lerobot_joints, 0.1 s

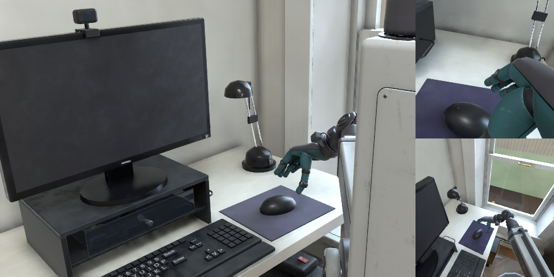R joints 51 99 10 44 -77 -27, 502 -313 97, 21 43 -88, 95 -30 8, 90, tips 15 -5 122, 21 99 120, 4 100 123, -13 100 120, -28 98 100. Torso joints 460. Camera -228 555 618, 73 -60 -33, -64 -76 -6
{"j1.pos": 51.3, "j2.pos": 98.8, "j3.pos": 9.8, "j4.pos": 44.1, "j5.pos": -76.6, "j6.pos": -27.5, "grip.pos": 96, "thumb_x.pos": 15.0, "thumb_y.pos": -4.7, "thumb_z.pos": 122.0, "index_x.pos": 21.4, "index_y.pos": 99.5, "index_z.pos": 120.4, "middle_x.pos": 4.0, "middle_y.pos": 100.2, "middle_z.pos": 123.0, "ring_x.pos": -12.9, "ring_y.pos": 100.2, "ring_z.pos": 119.5, "little_x.pos": -28.1, "little_y.pos": 97.9, "little_z.pos": 100.5, "t1.pos": 459.9}

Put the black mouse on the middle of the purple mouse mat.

{"j1.pos": 52.4, "j2.pos": 101.4, "j3.pos": 10.4, "j4.pos": 44.2, "j5.pos": -79.5, "j6.pos": -26.3, "grip.pos": 96, "thumb_x.pos": 15.1, "thumb_y.pos": -5.0, "thumb_z.pos": 122.0, "index_x.pos": 21.4, "index_y.pos": 100.0, "index_z.pos": 120.6, "middle_x.pos": 4.0, "middle_y.pos": 100.0, "middle_z.pos": 123.0, "ring_x.pos": -12.9, "ring_y.pos": 100.3, "ring_z.pos": 119.5, "little_x.pos": -28.0, "little_y.pos": 98.3, "little_z.pos": 100.8, "t1.pos": 459.9}
